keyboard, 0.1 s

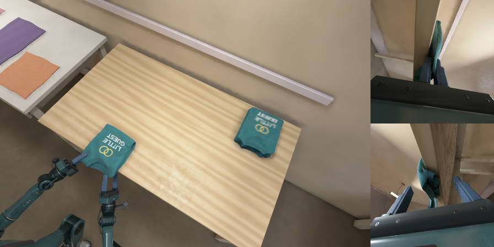R -341 1066 249, 1 -32 95, 19 93 31, 90. L -474 1031 347, 77 -1 64, -1 -100 0, 8. Base. Camera 1844, 3 89 46, 100 -3 0

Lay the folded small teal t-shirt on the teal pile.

R> a1 r2 w1 i2 e2 x10 L> x3
